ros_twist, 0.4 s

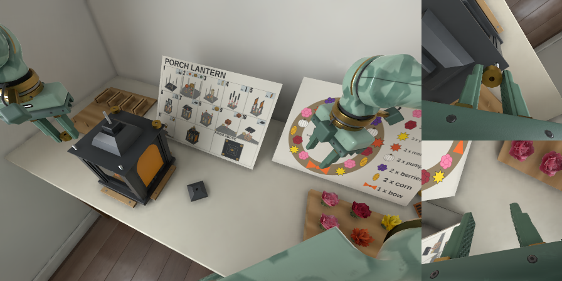R 300 -370 201, 1 0 -100, -99 12 0, 48. L 534 197 250, -1 -1 -100, 6 100 -1, 25. Base. Head -20 51. Camera 149 -27 579, 59 -22 -78, -35 -94 0

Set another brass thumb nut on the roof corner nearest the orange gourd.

right_twist: {linear: {x: 0.000, y: 0.000, z: 0.000}, angular: {x: 0.00, y: 0.00, z: 0.00}}
right_gripper: {position: 0.048}
left_twist: {linear: {x: 0.011, y: 0.012, z: -0.004}, angular: {x: 0.00, y: 0.00, z: 0.02}}
left_gripper: {position: 0.012}
cmd_vel: {linear: {x: 0.000, y: 0.000}, angular: {z: 0.000}}
head: {pan: 0.00, tilt: 0.00}
